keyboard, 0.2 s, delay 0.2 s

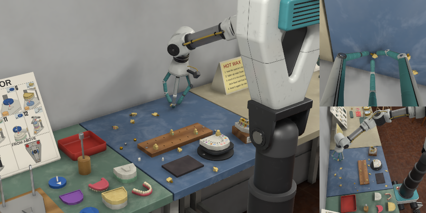R 50 853 1895, -11 98 19, -92 -3 -39, 28, tips 0 -20 200, 18 10 199, -18 10 199. Base. Camera 869, 0 42 91, 100 1 0

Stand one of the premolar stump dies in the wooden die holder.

> x3 thumb 0 3 0 index -2 -1 0 middle 2 -1 0
